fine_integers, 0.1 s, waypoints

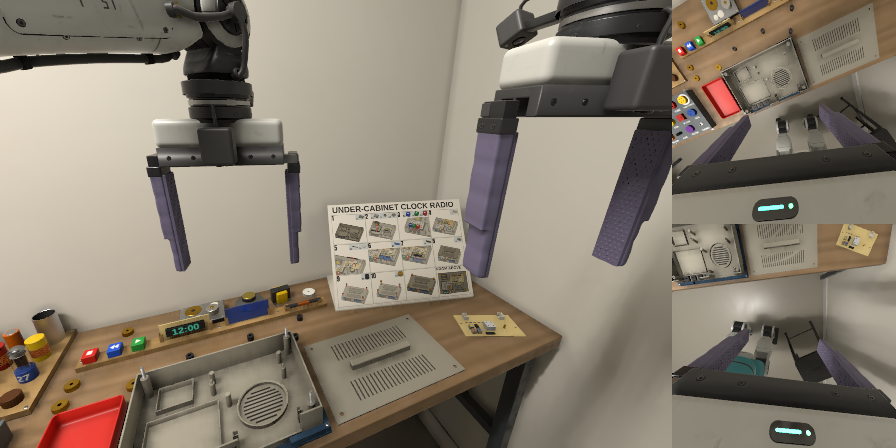R 370 -241 395, 0 0 -100, 0 -100 0, 128. L 514 59 345, 0 0 -100, 0 -100 0, 128. Base. Head -9 21. Camera 163 -14 514, 93 -14 -35, -15 -99 0
36978,-24087,39490,-31412,3,34,12800,51395,5904,34465,-31410,-20,34,12800,0,0,0,-1499,3595

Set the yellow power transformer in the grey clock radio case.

36891,-24120,39588,-31419,1,0,12800,51275,5994,34576,-31421,-23,-13,12800,4297,122,539,-1498,3588
